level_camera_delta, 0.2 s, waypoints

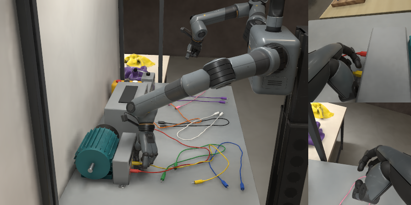R 202 643 2102, -37 93 -2, 38 17 91, 10, tips 17 28 108, 26 64 109, 6 44 75, -13 40 67. L -52 811 1242, -35 94 1, -49 -19 85, 10, tips 15 -28 107, 26 -66 109, 6 -44 71, -13 -40 64. Base. Camera 847, 0 40 92, 100 -1 0

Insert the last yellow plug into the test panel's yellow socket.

R499500500500501500501t500500500i500500500m500500500r500501499 L522486497500499500500t505501501i500501501m500500504r500500503 B500500499
